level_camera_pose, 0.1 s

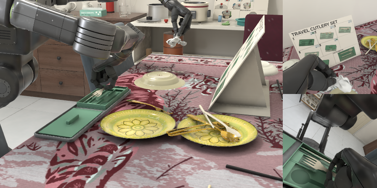R -136 411 1265, 0 100 0, -91 0 42, 0, tips 18 36 107, 19 53 107, 7 45 64, -10 42 58, -21 41 53. L 144 243 1451, -14 90 -40, -94 0 33, 0, tips 17 -39 125, 24 -50 126, 6 -45 125, -10 -43 56, -22 -42 51. Base. Camera 1197, 0 32 95, 100 1 0
R466603566500600500409500542000t500500500i500500500m500500500r500500500l500500500 L536561613486590460406500533000t500500500i500500500m500500500r500500500l500500500 B500500500

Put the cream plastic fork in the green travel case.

R463603566500600500406500533000t501503498i500498499 Lt499488496i498507497m500502499l501501500
